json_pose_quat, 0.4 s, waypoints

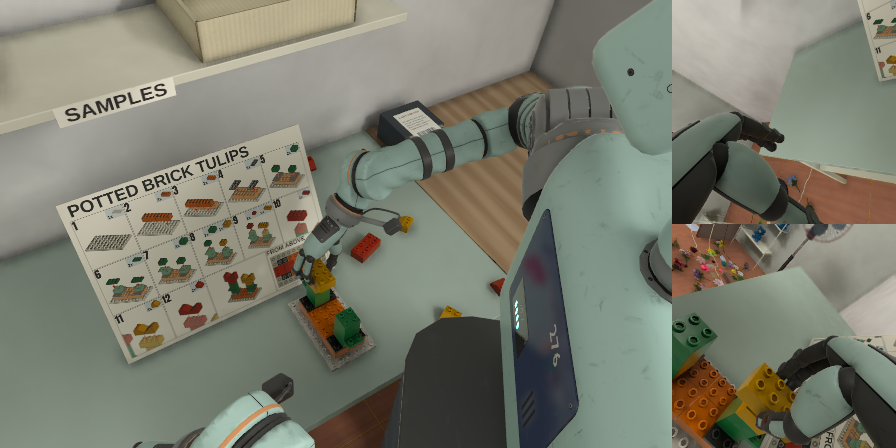R 312 -291 874, 1 3 -100, 73 69 3, 26, tips 13 19 104, 20 58 105, 5 57 105. L 386 123 1053, 0 0 -100, -100 0 0, 81, tips 13 10 103, 18 -89 104, 3 -90 105. Base. Camera 226 253 1630, 7 -66 -75, -99 -16 4
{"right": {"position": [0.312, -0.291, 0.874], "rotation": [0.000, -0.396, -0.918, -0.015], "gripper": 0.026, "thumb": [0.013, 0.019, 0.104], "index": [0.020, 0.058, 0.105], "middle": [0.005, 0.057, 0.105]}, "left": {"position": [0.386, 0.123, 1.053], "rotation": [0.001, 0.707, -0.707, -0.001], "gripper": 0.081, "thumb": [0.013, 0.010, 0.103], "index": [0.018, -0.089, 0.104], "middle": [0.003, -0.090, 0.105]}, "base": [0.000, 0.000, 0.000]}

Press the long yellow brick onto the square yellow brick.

{"right": {"position": [0.310, -0.291, 0.860], "rotation": [0.003, -0.396, -0.918, -0.013], "gripper": 0.011, "thumb": [0.016, 0.053, 0.090], "index": [0.018, 0.042, 0.100], "middle": [0.005, 0.042, 0.098]}}
